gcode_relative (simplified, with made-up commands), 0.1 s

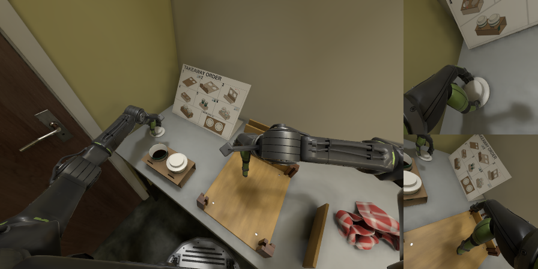R 394 -107 986, 0 0 -100, 99 14 0, 96, tips 15 -12 123, 24 105 124, 6 106 125, -10 40 66, -22 39 60. L 660 305 823, 0 0 -100, -100 2 0, 52, tips 15 -13 124, 24 -80 125, 6 -80 125, -10 -41 59, -21 -40 53. Base. Camera 102 6 1412, 68 5 -74, 8 -100 0

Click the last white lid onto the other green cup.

T2 G91 G1 X-0.1 Y0.4 Z4.4 A0.0 B0.0 C0.0 S36.7
T2 M100 (ring) -0.3 -0.8 -1.0
T2 M100 (little) -0.3 -1.0 -1.0
